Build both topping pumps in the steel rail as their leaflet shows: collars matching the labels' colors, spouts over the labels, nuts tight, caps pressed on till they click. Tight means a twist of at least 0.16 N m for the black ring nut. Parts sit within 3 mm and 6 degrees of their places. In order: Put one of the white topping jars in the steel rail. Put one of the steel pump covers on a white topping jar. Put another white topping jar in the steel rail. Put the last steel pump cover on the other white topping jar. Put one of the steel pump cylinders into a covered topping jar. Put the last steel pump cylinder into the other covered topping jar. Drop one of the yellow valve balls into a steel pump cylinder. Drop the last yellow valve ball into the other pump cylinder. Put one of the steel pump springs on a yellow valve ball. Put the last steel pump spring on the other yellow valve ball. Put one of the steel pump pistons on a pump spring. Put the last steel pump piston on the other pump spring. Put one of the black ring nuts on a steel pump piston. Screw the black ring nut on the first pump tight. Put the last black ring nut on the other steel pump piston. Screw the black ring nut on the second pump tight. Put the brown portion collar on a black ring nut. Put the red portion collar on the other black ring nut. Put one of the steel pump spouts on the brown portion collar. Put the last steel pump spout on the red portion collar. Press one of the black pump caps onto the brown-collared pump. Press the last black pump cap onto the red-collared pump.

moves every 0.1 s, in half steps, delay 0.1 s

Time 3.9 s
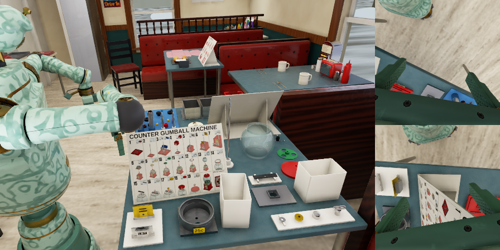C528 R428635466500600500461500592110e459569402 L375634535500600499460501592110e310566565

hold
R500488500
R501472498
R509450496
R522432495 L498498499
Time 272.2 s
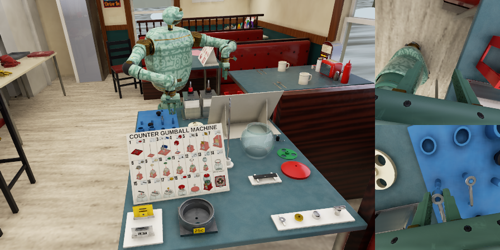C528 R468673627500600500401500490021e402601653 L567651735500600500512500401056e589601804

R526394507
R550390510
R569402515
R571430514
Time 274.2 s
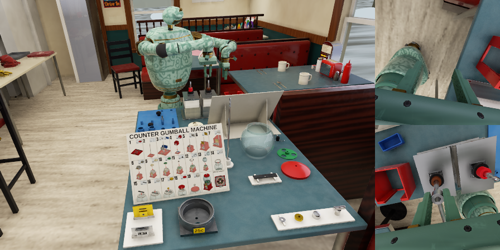C528 R530626667500600499401500489021e459578663 L567651735500600500512500401056e589601804

hold
hold
R498500499
R498500499
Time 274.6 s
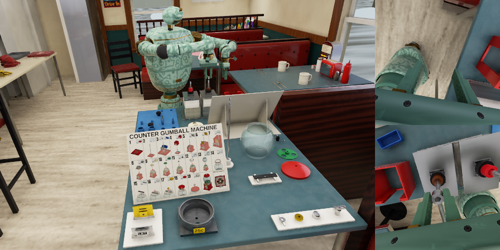C528 R531630669500600500401500489021e459580663 L567651735500600500512500401056e589601804

hold
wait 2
R498500499
hold
hold
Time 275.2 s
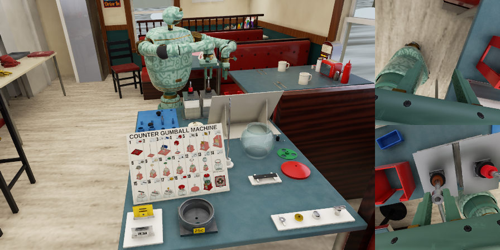C528 R531630669500600500401500489021e459580663 L567651735500600500512500401056e589601804

hold
R499504502
R499510502
R499516502
R499516502
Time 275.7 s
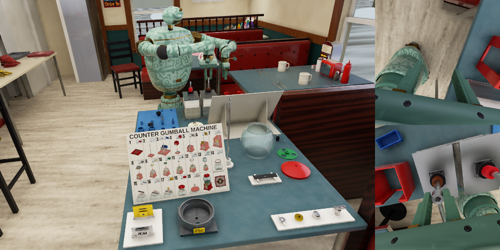C528 R531632669500600500401500489021e459581663 L567651735500600500512500401056e589601804

R497520501
R498522499
R500524500
R499522502
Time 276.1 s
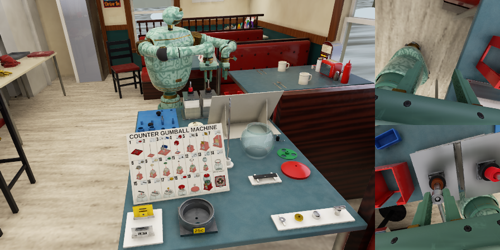C528 R530636669500600500401500489021e459584663 L567651735500600500512500401056e589601804

R499512502
hold
hold
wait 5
R501498503500500500513
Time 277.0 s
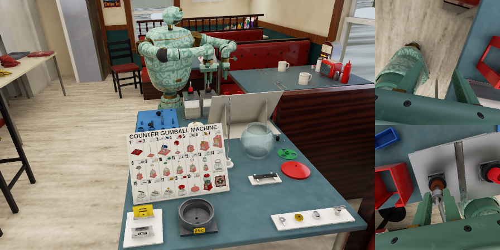C528 R531639669500600500401500489021e459585663 L567651735500600500512500401056e589601804

hold
hold
R498500499
R498490499
R498476499
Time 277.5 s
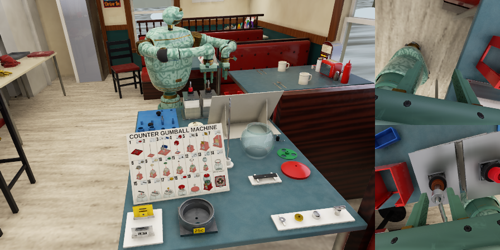C528 R531639669500600500401500489034e459585663 L567651735500600500512500401056e589601804

R497460501
R494452499
R481456493500500500504
R462468481
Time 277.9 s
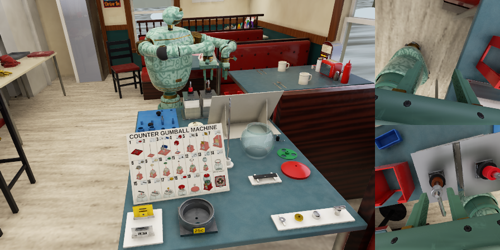C528 R530632669500600500401500489034e458581663 L567651735500600500512500401056e589601804

R440496467
R420526455e421524460
R403550447e408540459
R398558444
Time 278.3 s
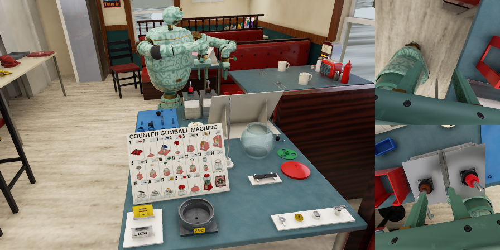C528 R519630663501600500401501489038e447581657 L567651735500600500512500401056e589601804

R395562442
R397560443
R397560443
R397560443
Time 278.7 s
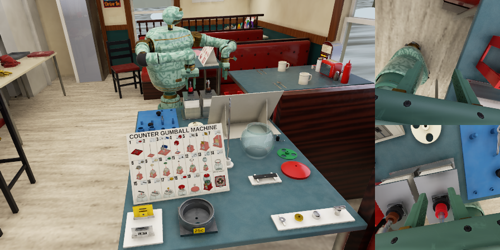C528 R497643651501600500401501489038e425589651 L567651735500600500512500401056e589601804

R395560442
R397560443
R395562442
R397560443500498500500
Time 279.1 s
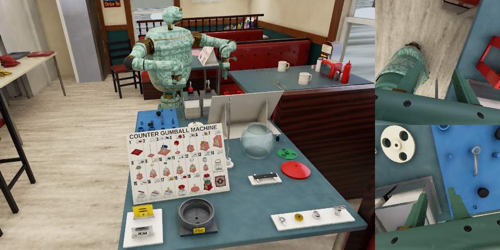C528 R475656639500600500401500489038e405594651 L567651735500600500512500401056e589601804

R402560446
R413562451
R438558464
R465552481
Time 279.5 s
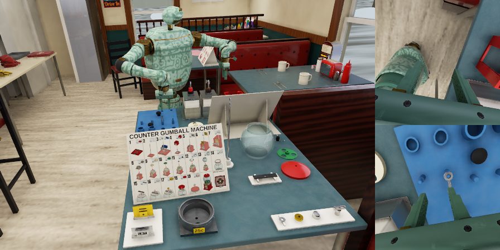C528 R455669628500600500401500488038e391598655 L567651735500600500512500401056e589601804

R488534493
R498516499
hold
R499500502
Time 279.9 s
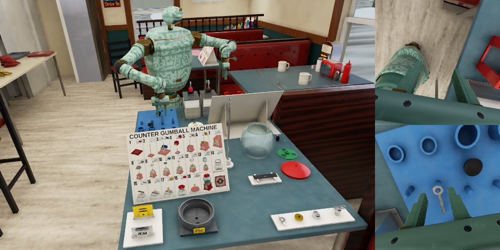C528 R450677625500600500401500488038e389600656 L567651735500600500512500401056e589601804

hold
R499506502500502500500
R500520500500504500500
R500528500
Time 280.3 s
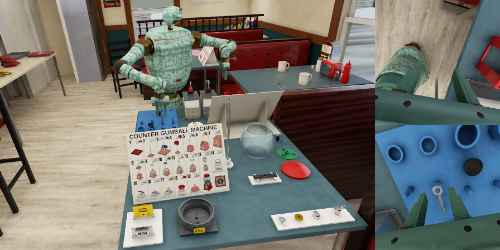C528 R450677625500600500401500489038e389601656 L567651735500600500512500401056e589601804

R500528500
R501526503
R500522500
R499516502
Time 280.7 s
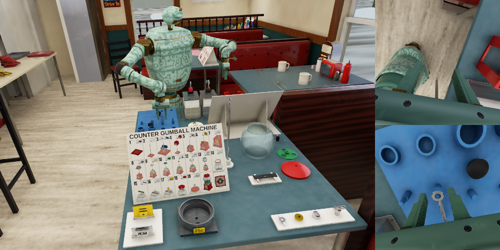C528 R450683625500600500401500490038e391603657 L567651735500600500512500401056e589601804

hold
hold
hold
R500500500500500500462
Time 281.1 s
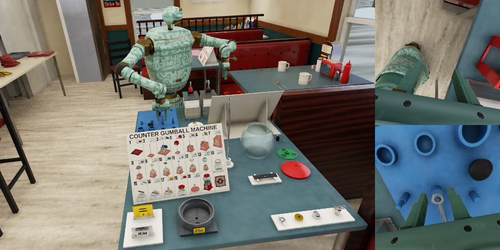C528 R450686625500600500401500490038e391604657 L567651735500600500512500401056e589601804

hold
hold
R500498500
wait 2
R500476500
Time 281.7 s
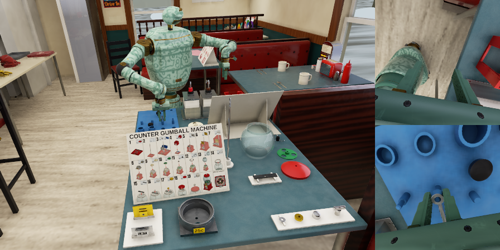C528 R450686625500600500401500490021e391604657 L567651735500600500512500401056e589601804

R500454500
R499446502
R501452503
R506450509
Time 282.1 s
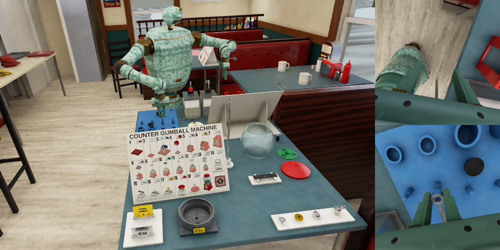C528 R450679625500600500401500490021e389601656 L567651735500600500512500401056e589601804

R518442516
R541434537
R564428556
R576424566
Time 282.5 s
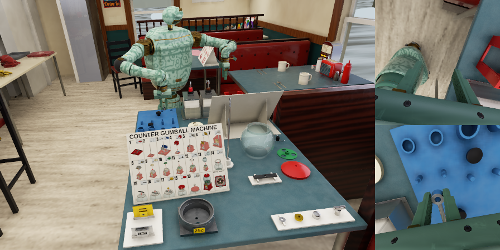C528 R456665630500600500401500490021e389597656 L567651735500600500512500401056e589601804

R582422570
R580420571500498500500
R580420571
R582420572
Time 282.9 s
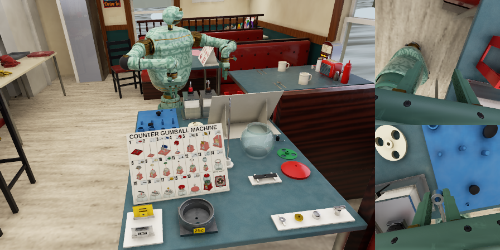C528 R471651642500600499401500490021e400592652 L567651735500600500512500401056e589601804

R580420571
R578422567
R573428564502498501500
R561446554
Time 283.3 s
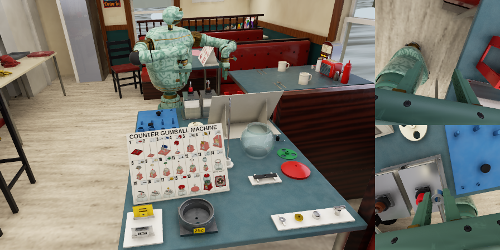C528 R488634657500600499401500489021e417585650 L567651735500600500512500401056e589601804

R547468541
R529498525
R515520514
R504520505
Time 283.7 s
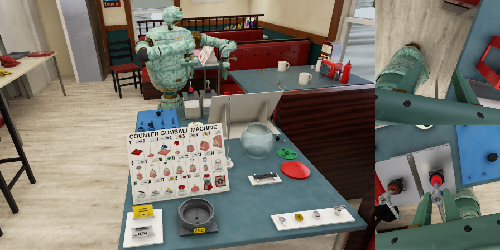C528 R499628666500600500401500489021e429581651 L567651735500600500512500401056e589601804

hold
hold
R499500502
hold
hold
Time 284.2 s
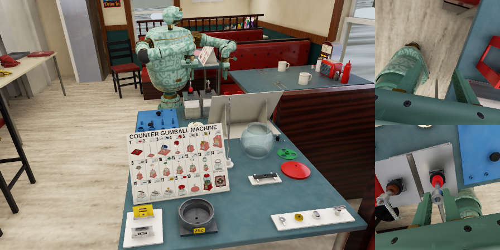C528 R499630666500600500401500489021e430583651 L567651735500600500512500401056e589601804

R500504500
R498510499
R497516501
R497516501
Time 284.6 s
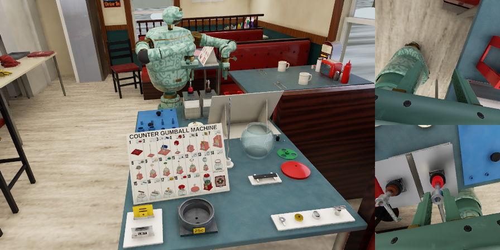C528 R500631666500600500401500489021e430584651 L567651735500600500512500401056e589601804

R499520502
R500522500
R500524500
R500522500
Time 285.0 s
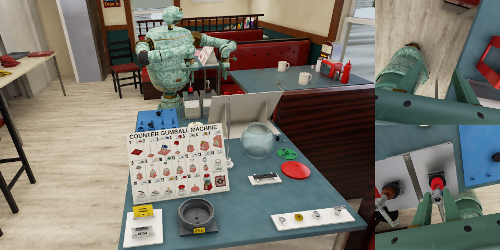C528 R499635666500600500401500489021e429587651 L567651735500600500512500401056e589601804

R499514502
hold
hold
R500498500500500500513
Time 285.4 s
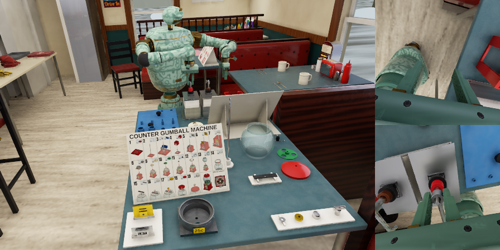C528 R499639666500600500401500489021e429588651 L567651735500600500512500401056e589601804

hold
hold
hold
R499496502
R499484502
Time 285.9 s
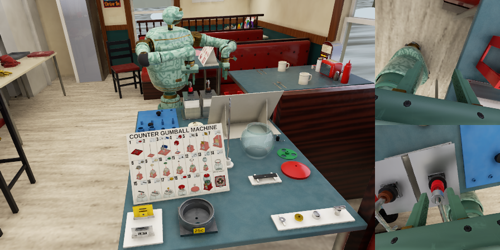C528 R499639666500600500401500489034e429588651 L567651735500600500512500401056e589601804

R497468501
R496456500
R490454501500500500518
R472460499
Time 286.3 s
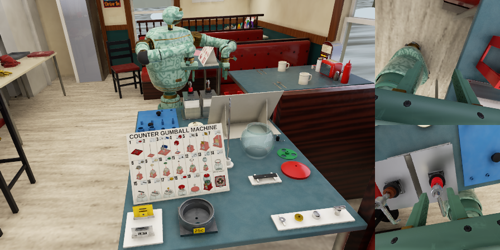C528 R499633666500600500401500489034e429585651 L567651735500600500512500401056e589601804

R448470496
R420498493
R399524491
R386542490
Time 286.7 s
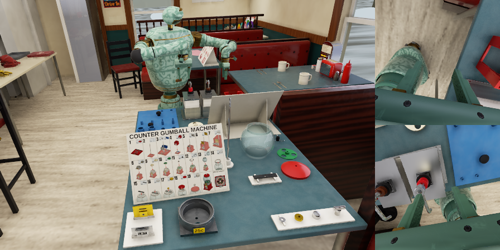C528 R487629665500600500401500489052e420582650 L567651735500600500512500401056e589601804

R384548489
R383556491
R388564491
R395576491500500500500
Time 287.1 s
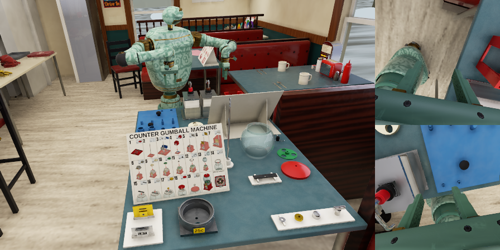C528 R463639663500600500401500489052e395587653 L567651735500600500512500401056e589601804

R408588492
R424602493
R440608494
R460610496
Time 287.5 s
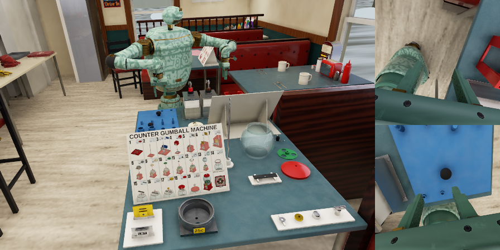C528 R445659661500600500401500488052e375592662 L567651735500600500512500401056e589601804

R475602499
R488578500
R496554500e507512497
R500528500
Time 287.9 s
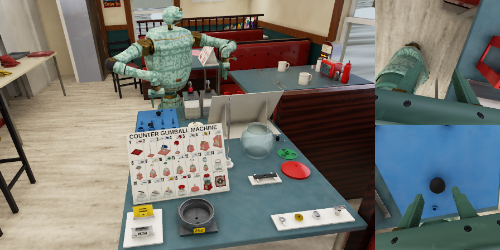C528 R440678661500600500401500488052e372598665 L567651735500600500512500401056e589601804

hold
hold
hold
R500514500
R500528500
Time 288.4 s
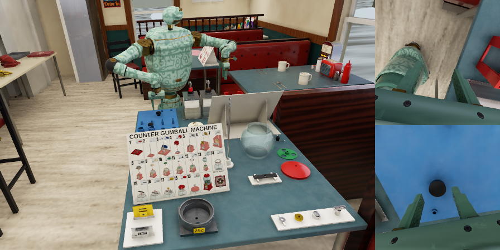C528 R440680661500600500401500488052e373599664 L567651735500600500512500401056e589601804

R502532501
R502528501
R499524502
R499520502
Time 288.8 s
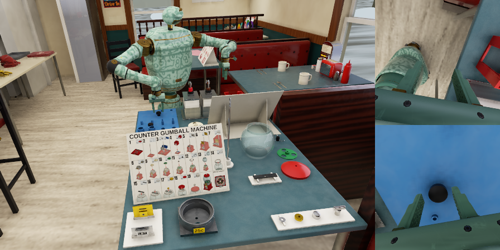C528 R440686661500600500401500488052e375601664 L567651735500600500512500401056e589601804

R500512500
hold
hold
R499498502500502500460
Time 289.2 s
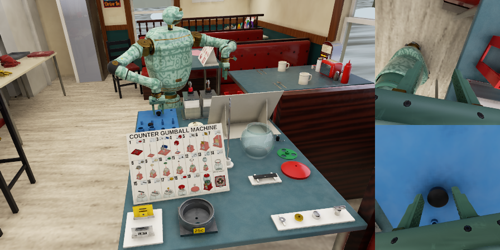C528 R440689661500600500401500488052e375603663 L567651735500600500512500401056e589601804

R500498500500502500460
R500498500500500500465
hold
hold
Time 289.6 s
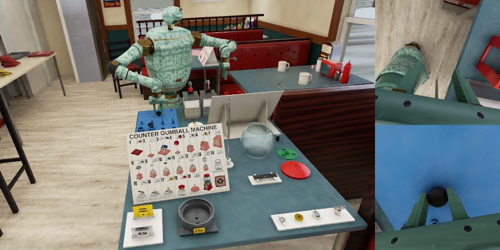C528 R440689661500600500401500489034e375603663 L567651735500600500512500401056e589601804

hold
R499486502
R500468500
R500450500
R503434499
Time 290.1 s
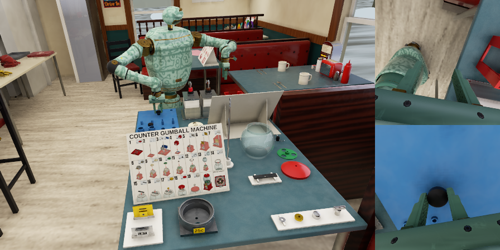C528 R440686661500600500401500489034e374601664 L567651735500600500512500401056e589601804

R510412499
R519392496
R531382491
R545384488
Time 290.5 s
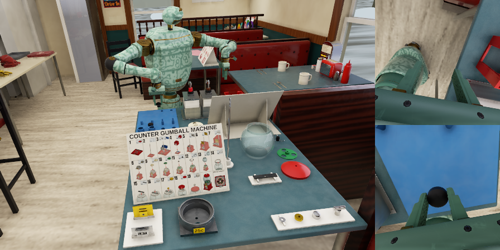C528 R442669660500600499401500489034e372595664 L567651735500600500512500401056e589601804

R564400484e560476464
R578414480e578474459
R575440481
R562462484
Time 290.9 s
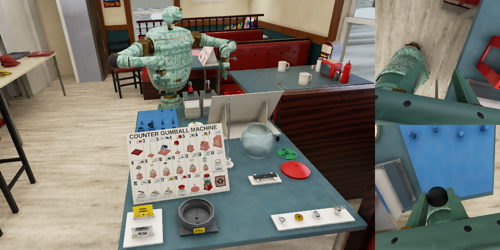C528 R454647657500600500401500489034e383590657 L567651735500600500512500401056e589601804

R548478487
R544482490
R556480490
R576474491
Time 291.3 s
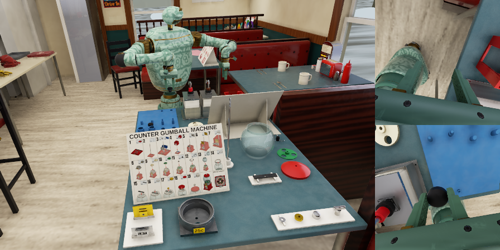C528 R465642654500600500401500489034e394588653 L567651735500600500512500401056e589601804

R598468498
R612464506
R619460517
R618460526
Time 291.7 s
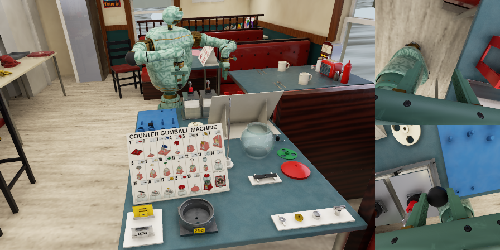C528 R482637653500600500401500489034e414585650 L567651735500600500512500401056e589601804

R616460537
R613462542
R610462550
R603468550
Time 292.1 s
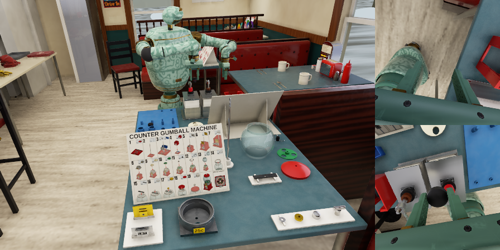C528 R510627659500600500401500489034e439580654 L567651735500600500512500401056e589601804

R586478544
R564494533
R539512520
R520526510
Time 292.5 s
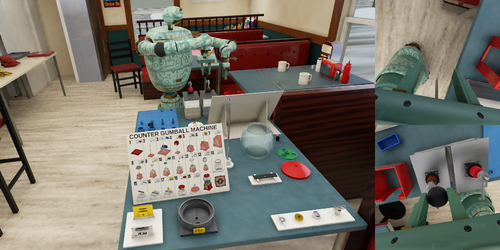C528 R528623668500600500401500489034e457576662 L567651735500600500512500401056e589601804

R507522504
R501510503500498500500
R499500502
hold
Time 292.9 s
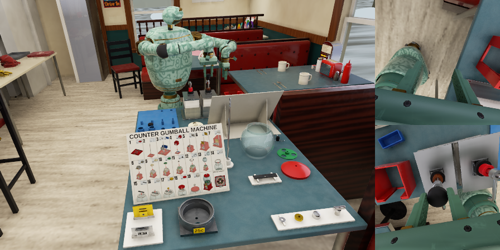C528 R531627669500600500401500489034e459579664 L567651735500600500512500401056e589601804

hold
R499504502
R499508502
R499510502
